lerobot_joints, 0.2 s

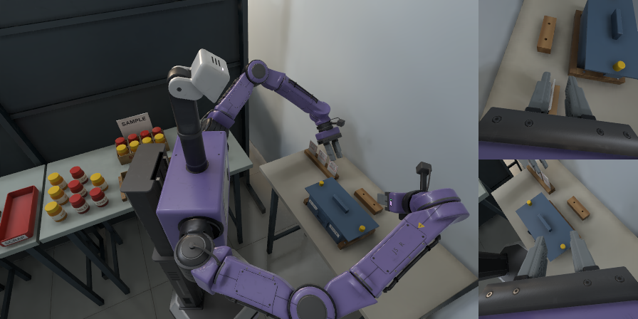R joints 93 31 115 67 80 105 -79, 608 -82 312, 4 67 -74, 100 -6 0, 38. L joints 139 43 9 90 29 -51 93, 587 281 128, 32 -67 -67, -90 -43 0, 26. Torso joints 736. Base. Camera 202 -537 934, -3 71 -70, 100 1 -3
{"right_j1.pos": 93.2, "right_j2.pos": 30.6, "right_j3.pos": 114.7, "right_j4.pos": 66.5, "right_j5.pos": 80.5, "right_j6.pos": 104.8, "right_j7.pos": -78.6, "right_grip.pos": 40, "left_j1.pos": 138.7, "left_j2.pos": 42.6, "left_j3.pos": 8.8, "left_j4.pos": 90.3, "left_j5.pos": 29.3, "left_j6.pos": -50.8, "left_j7.pos": 92.9, "left_grip.pos": 27, "t1.pos": 736.2, "forward.pos": 0.0, "left.pos": 0.0, "turn_left.pos": 0.0}

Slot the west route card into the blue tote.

{"right_j1.pos": 93.2, "right_j2.pos": 30.6, "right_j3.pos": 114.7, "right_j4.pos": 66.6, "right_j5.pos": 80.5, "right_j6.pos": 104.8, "right_j7.pos": -78.6, "right_grip.pos": 40, "left_j1.pos": 137.8, "left_j2.pos": 42.8, "left_j3.pos": 9.2, "left_j4.pos": 89.0, "left_j5.pos": 29.4, "left_j6.pos": -51.9, "left_j7.pos": 92.7, "left_grip.pos": 27, "t1.pos": 736.2, "forward.pos": 0.0, "left.pos": 0.0, "turn_left.pos": 0.0}
